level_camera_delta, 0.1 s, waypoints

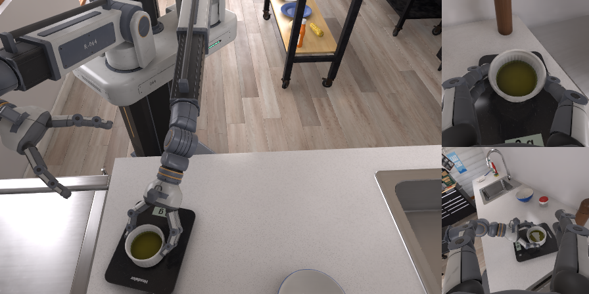R -260 458 353, 89 37 -28, -38 24 -90, 126, tips 0 -75 146, 12 74 147, -12 74 147. L -173 700 286, -31 57 -76, -93 1 38, 80, tips 0 52 146, 12 -46 147, -12 -45 147. Camera 764, 0 77 63, 100 0 0

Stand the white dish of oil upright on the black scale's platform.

R501499501500500500500 L501499501500500500485t500482499i500516499m500515499
